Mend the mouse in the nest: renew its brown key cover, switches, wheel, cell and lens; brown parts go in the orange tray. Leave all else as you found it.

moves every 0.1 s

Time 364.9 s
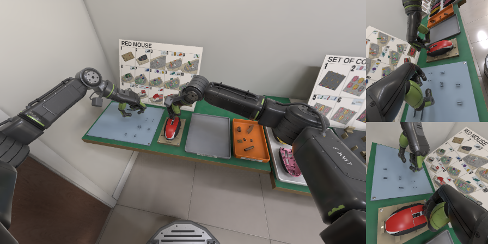C548 R488618363491599492437500577000t521544581i517548625m506544574r490540566l478539560e575569310 L446614364500600500406500466013t517473606i517433608m507456574r490460566l478461559e394572290 E500548

R500491498
R501480499
R501473498i500499500
R503478498
R503487498i500498500
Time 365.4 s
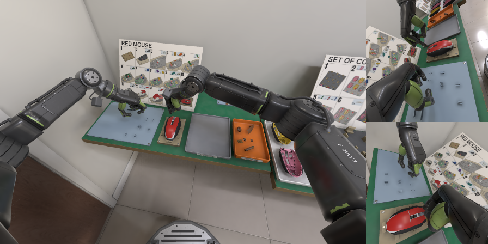C548 R489609363492599492436501577000t521544581i517549625m506544574r490540566l478539560e575565310 L446614364500600501406500466013t517473606i517433608m507456574r490460566l478461559e394572290 E500548

R505492498e502493501
R508494496501499499500
R517495492501498499500
R527496487502497499500
R538497483502495498500
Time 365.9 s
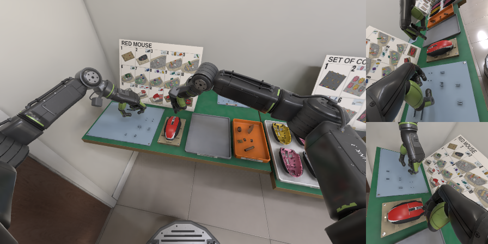C548 R496607360494600493435501576000t521544581i517547624m506544574r490540566l478539560e582563308 L446614364500600500406500466013t517473606i517433608m507456574r490460566l478461559e394572290 E500548

R545499480502494497500
R548499479502494497500
R547499479502494497500e541496476
R546499479502495497500e540495473
R543499481502495497500e535496473
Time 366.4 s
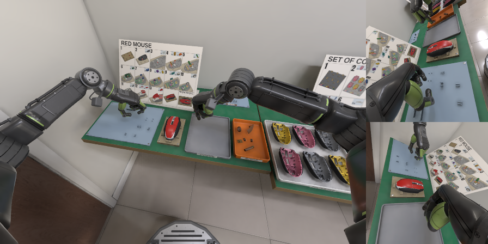C548 R520606350499600498427501568000t521544581i517547624m506544574r490540566l478539560e604562296 L446614364500600500406500466013t517473606i517433608m507456574r490460566l478461559e393572290 E500548

R534500485501496498500
R523499489501497499500
R512499494500498499500
hold
hold
